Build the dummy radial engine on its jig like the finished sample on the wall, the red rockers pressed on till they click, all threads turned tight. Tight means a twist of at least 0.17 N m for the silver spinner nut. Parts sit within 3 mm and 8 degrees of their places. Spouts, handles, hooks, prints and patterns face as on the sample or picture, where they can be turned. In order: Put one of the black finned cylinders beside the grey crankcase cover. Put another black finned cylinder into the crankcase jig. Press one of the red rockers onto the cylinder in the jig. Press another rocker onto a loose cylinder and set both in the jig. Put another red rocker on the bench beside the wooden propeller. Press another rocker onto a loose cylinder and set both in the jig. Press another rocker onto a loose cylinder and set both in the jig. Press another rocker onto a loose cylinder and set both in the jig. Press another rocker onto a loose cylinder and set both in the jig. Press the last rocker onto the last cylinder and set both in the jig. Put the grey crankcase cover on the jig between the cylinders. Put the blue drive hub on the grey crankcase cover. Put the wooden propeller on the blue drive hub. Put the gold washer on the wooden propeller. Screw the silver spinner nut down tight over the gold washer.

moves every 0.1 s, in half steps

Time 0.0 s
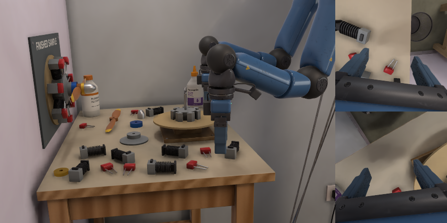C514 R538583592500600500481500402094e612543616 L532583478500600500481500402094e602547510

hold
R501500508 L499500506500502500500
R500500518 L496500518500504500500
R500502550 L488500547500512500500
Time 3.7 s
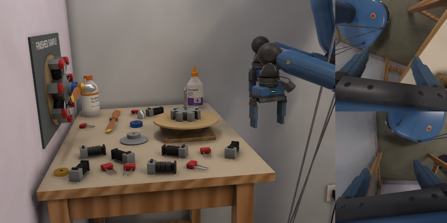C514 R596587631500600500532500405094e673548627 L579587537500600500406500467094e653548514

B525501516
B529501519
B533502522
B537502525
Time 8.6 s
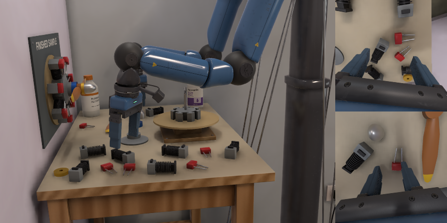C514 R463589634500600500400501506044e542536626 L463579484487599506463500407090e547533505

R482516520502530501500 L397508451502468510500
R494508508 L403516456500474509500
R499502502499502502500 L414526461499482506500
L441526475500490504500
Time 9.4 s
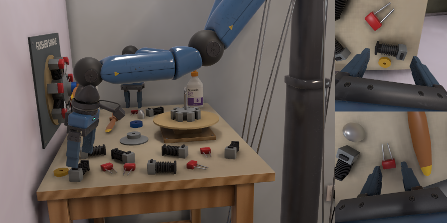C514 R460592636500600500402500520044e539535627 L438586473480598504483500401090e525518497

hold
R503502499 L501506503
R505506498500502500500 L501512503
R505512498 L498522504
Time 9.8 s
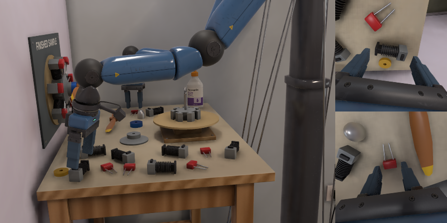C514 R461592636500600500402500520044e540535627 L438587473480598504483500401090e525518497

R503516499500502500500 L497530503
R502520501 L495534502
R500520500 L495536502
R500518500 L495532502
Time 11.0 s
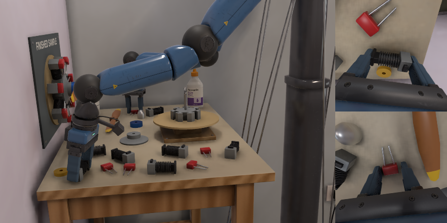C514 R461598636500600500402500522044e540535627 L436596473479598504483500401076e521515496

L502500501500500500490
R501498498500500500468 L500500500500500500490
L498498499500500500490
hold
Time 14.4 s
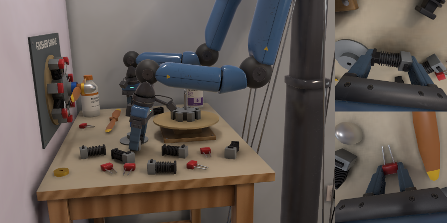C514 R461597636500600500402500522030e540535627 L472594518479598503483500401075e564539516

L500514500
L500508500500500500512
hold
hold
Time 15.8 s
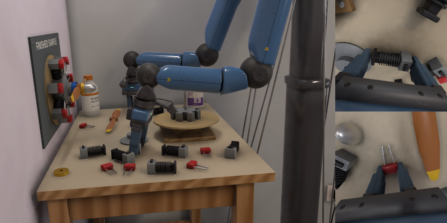C514 R461597636500600500402500522030e540535627 L472596518479598503483500401087e564539516

hold
hold
L502492501
L503482499500498500460
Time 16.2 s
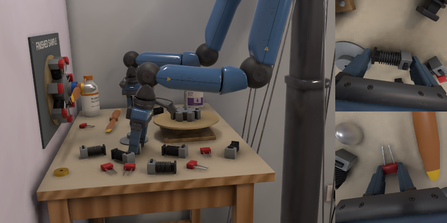C514 R461597636500600500402500522030e540535627 L472595518479598503483500401087e564539516

L497468497500496500460
L487456494501494503460
L458456490501482507500
L429464483501468513500
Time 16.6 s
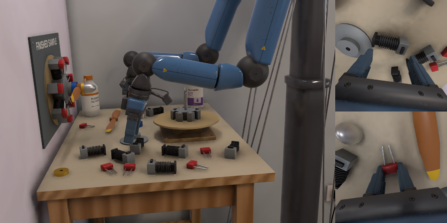C514 R461597636500600500402500522030e540535627 L465586516475597501494500400070e561538516

L403472476501458518467
L392482473500454520500
L393496474496460518500
L410508477496468514500
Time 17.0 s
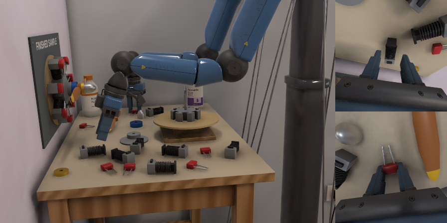C514 R461597636500600500402500522030e540535627 L443584510464593490525500403044e546533516

L441510484499482508500
L471506491500492504500
L491502496
L498500499499500502500
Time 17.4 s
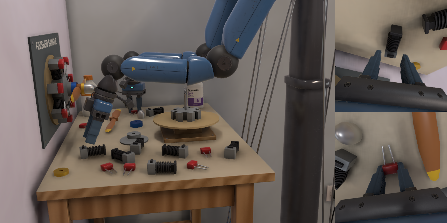C514 R461597636500600500402500522030e540535627 L436585508462592488531501405044e539530516

hold
hold
hold
hold
L500504500
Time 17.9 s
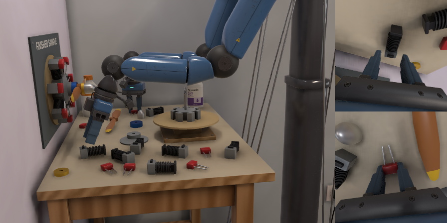C514 R461597636500600500402500522030e540535627 L436585509462591488531500405044e539530516

L498510499498502499500
L495520498
L488528497
L486532496
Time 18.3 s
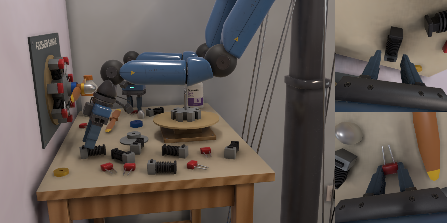C514 R461597636500600500402500522030e540535627 L435589508462592487530499405044e537529516

L486530496500500500460
L491522496500500500460
L495512498501500503460
hold
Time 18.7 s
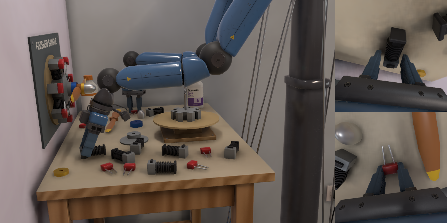C514 R461597636500600500402500522030e540535627 L432595507461591488530500405038e534527516

L502500501500500500462
hold
hold
L500500500
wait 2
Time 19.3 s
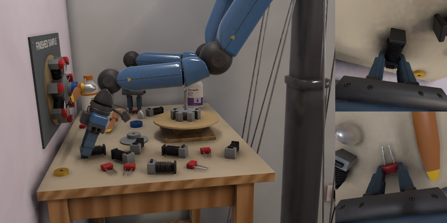C514 R461597636500600500402500522030e540535627 L433595507461591488530500405029e534527516

hold
L504492502
L508480506
L525458522500504500500
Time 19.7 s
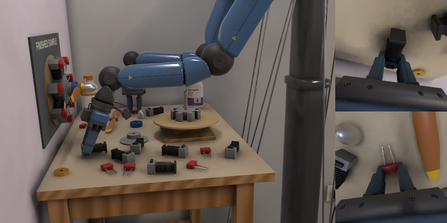C514 R461597636500600500402500522030e540535627 L434592509461591488530500405029e535528516

L546436543500510500500
L568432564500518500500
L580440580500524500500
L584458586500530500500
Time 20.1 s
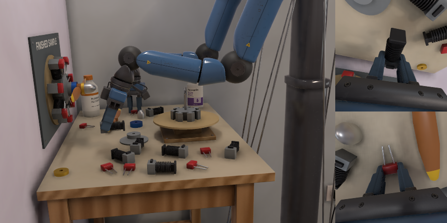C514 R461597636500600500402500522030e540535627 L449578523459591493515500401029e550535519

L584474586500532500500
L585482584501532498500
L585484584501532498500
L586484583500532500500
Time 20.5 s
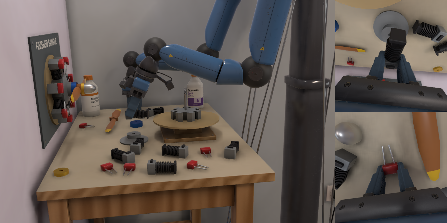C514 R461597636500600500402500522030e540535627 L465574539459591502494500400029e565539520

L586484581500532500500
L586484581501532498500
L584486577501530498500
L567492561501522498500
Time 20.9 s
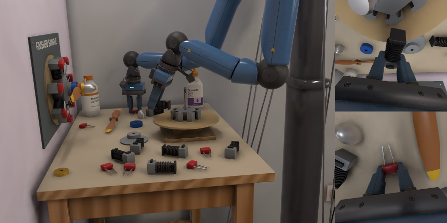C514 R461597636500600500402500522030e540535627 L486571558461591512469499405029e577540519

L546500545501512498500
L521508527503506499500
L504512511
L498508504
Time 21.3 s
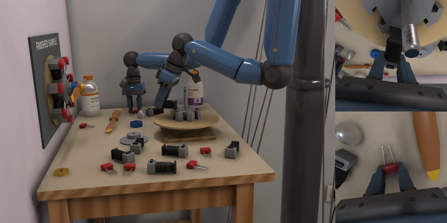C514 R461597636500600500402500522030e540535627 L490573563462591514466500406029e579541518

hold
hold
hold
L500502500499500502500
L500508500
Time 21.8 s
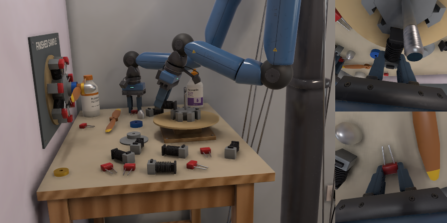C514 R461597636500600500402500522030e540535627 L490573563461591514466500406029e579541518

L500514500
L500518500
L500520500
L502522501
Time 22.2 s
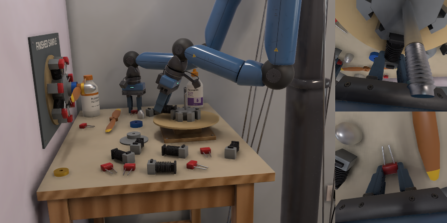C514 R461597636500600500402500522030e540535627 L489577563461591514466500406029e580541517

L503520499
L501516498498500499512
hold
hold
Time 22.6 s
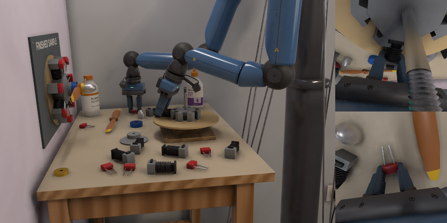C514 R461597636500600500402500522030e540535627 L490580563462591513466499406029e581541517

L502500501
hold
hold
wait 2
R497490492 L503492499
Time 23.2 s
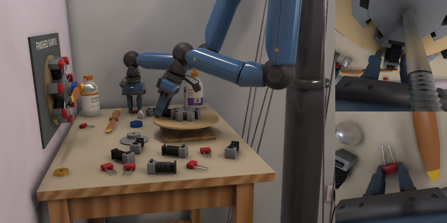C514 R461597636500600500402500522030e540535627 L490580563462591513466499406041e581541517

R494478480 L505482498500500500503
R489454451 L510466493
R484434423500496500500 L510452487
R485434401500486500500 L495458472
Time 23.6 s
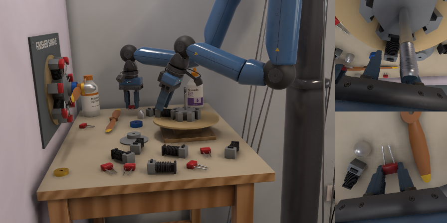C514 R458588626500600500402500521030e538535624 L491573562462591513466499406044e581541516

R492446391501474498500 L476474452
R503460392501456498500 L455488429
R512472396498440499500 L442498415
R523480401498430499500 L439504407500506500500
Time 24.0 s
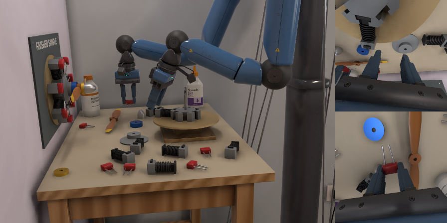C514 R459579602500600501401500489030e536534617 L483570547462591513466500406044e578540517

R532480405498426499500 L441506403500512500500
R546480409498426499500 L445506403499524502500
R557480412498426499500 L452510402499534502500
R570482418500426500500 L458512400500542500500
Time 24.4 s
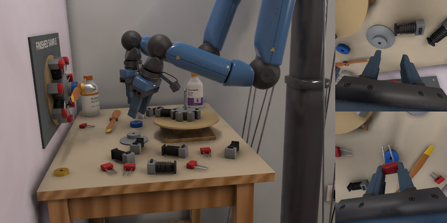C514 R468574582500600500422500437030e540535611 L470572526465591520450500414044e568540516

R575482422500428500500 L460514399500544500500
R576486434499438497500 L463516398499544502500
R570492446499450497500 L466520397499542502500
R551502466500470500500 L467530397498532499500
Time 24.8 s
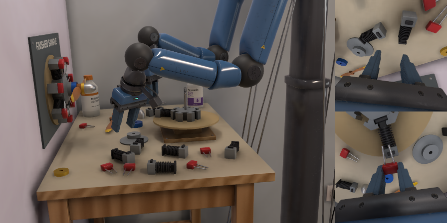C514 R485571567500600500460500408030e548537609 L462576503473591532424500435044e553536508

R527508484500486500500 L466540401498520499500
R509508495 L469552413497510501500
L473560429
R500500500 L481546454
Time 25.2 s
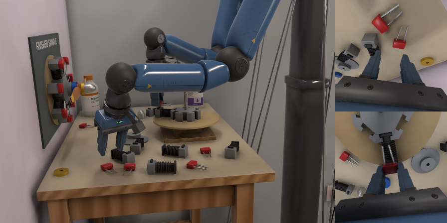C514 R488572564500600500466500406030e550537609 L455587484477591534418500443044e542529498

L490526478
hold
L500502500
L499500502500500500500
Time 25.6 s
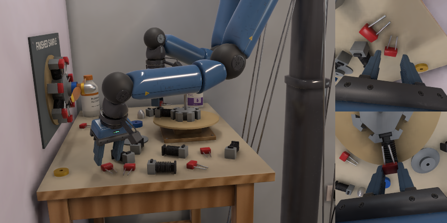C514 R488572564500600500466500406030e550537609 L454590481476591533418500443044e539528496

hold
hold
hold
hold
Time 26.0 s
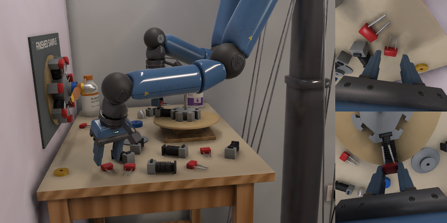C514 R488573564500600500466500406030e550537609 L454590481476591534418500443044e539527496

R498500499 L503502503500498500500
R497502497498498499500 L501504507
L499510508498498499500
R498504499 L495516506
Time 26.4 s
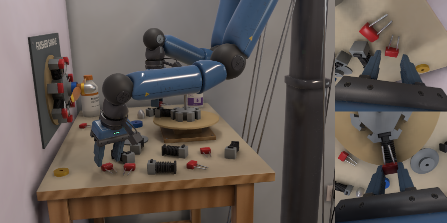C514 R488573564500600500467500406030e550537609 L454592482476591533419500442044e539528496

R500510500 L494520508500498500500
R500514500 L495518506500498500460
R502512501 L498512505500500500460
R502508501 L498506504500500500460
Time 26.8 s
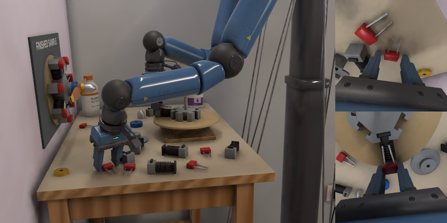C514 R488575564500600500467500406030e550537609 L453595483476591533419500441044e538527497

L499504502500500500500
R500508500
L500500500500500500470
hold
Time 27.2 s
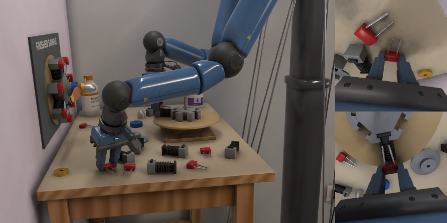C514 R488575564500600500467500406030e550537609 L453596483476591533419500441029e538527497

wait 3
R500504500
R500502500500500500511
R500500500
R500498500
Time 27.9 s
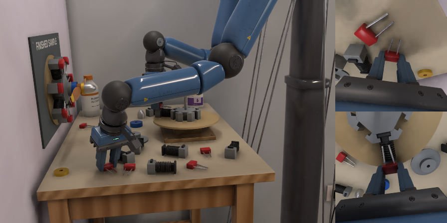C514 R488575564500600500467500406030e550537609 L453596483476591533419500441029e538527497

hold
hold
hold
R494490504500500500503 L503492499
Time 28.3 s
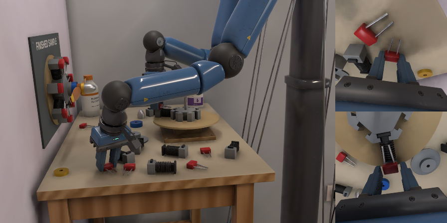C514 R488575564500600500467500406044e550537609 L453596483476591533419500441029e538527497

R481482509503500503500 L510480498500498500500
R451490522506498516500 L531458499500488500500
R420502532509496528500 L555442499500476500500
R401512539511494538500 L582450504500456500500
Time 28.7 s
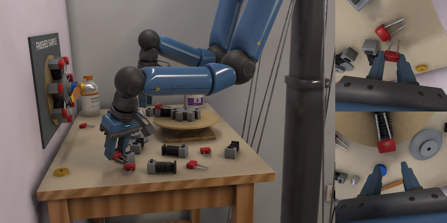C514 R474574569486599505469500405044e548536609 L461586483472592529428499430029e547532500

R391518543514492546500 L599464510502436501500
R384522544517492554500 L607478516502422501500
R375522544517492558500 L613492516500414500500
R369522542515490559500 L620502517501408498500
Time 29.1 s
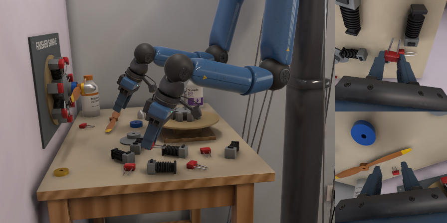C514 R448579579448584514474501403044e547536610 L486583486460591508481500402029e576540514

R366524538513490559500 L622504518502406501500
R372530534512492547500 L620504517500408500500
R383538530507494532500 L618504516500412500500
R414536520503496519500 L616506515500414500500
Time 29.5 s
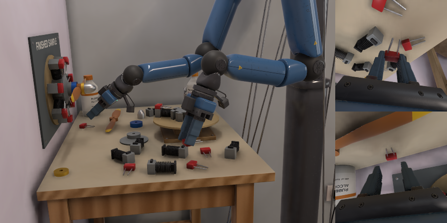C514 R424585585426566516479501402044e538533609 L509583489462591484540500408029e606537525

R454524510 L616506515501414498500
R480512504 L613506516502418501500
R493504501 L609506516502428501500
L591508513500444500500
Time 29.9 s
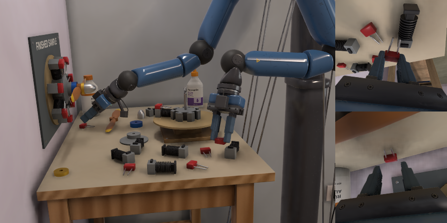C514 R417589587424563516480500402044e533531608 L534584493478591466585501447029e626529521

L554510507500468500500
L523510502501486498500
L506506501
hold
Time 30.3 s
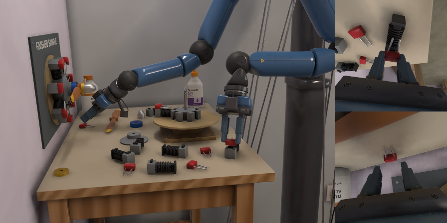C514 R417589587424563516480500402044e533531608 L541586494484591463592500461029e630526518

hold
hold
R503502497 L500504500
R502506496500502500500 L500508500501502503500
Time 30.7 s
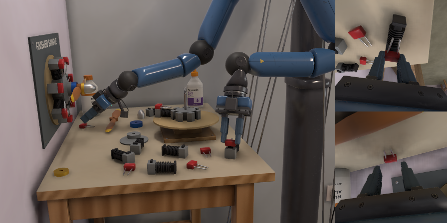C514 R417589586424563516480500402044e533531608 L541587494484591463592500461029e630526518

R494512499 L500510500
R483516503 L500512500500500500500
R480520506 L499514502
R478518505500500500460 L497512501
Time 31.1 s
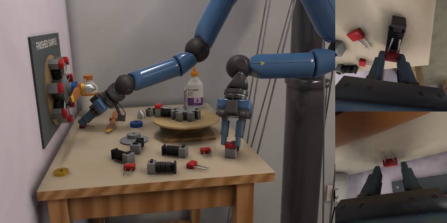C514 R414593587424563517479500402044e528528606 L541588494483591463592501460029e630526518

R483514503500500500460
R489508500500500500460
R495504498500500500464 L500500500
L500490500
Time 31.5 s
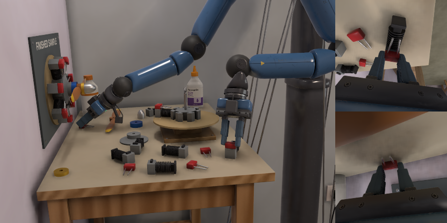C514 R412594587424563517479500402029e524526605 L541588494483591463592501460029e630526518

L498488499
L500492500
hold
hold
hold
